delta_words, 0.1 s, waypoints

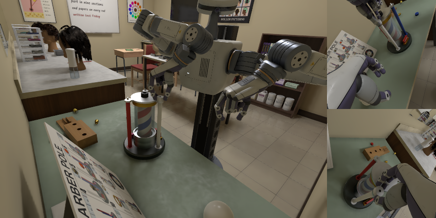R -1 222 563, -1 100 0, -95 -1 32, 20, tips 14 28 125, 24 63 126, 6 63 126, -10 42 56, -22 42 51. L 228 246 478, 0 100 0, 100 0 -2, 41, tips 14 -19 125, 24 -74 125, 6 -74 125, -10 -41 66, -21 -39 60. Base. Camera 470, 2 44 90, 100 -5 0

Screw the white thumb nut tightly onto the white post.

R right 0 tipaway 1 ccw 40 open 12t499495500i500506500m500506500r500499503l500498503 L up 1 tipaway 0 open 1t500500500i500499500m500500500r500500499l500500500 B500500500
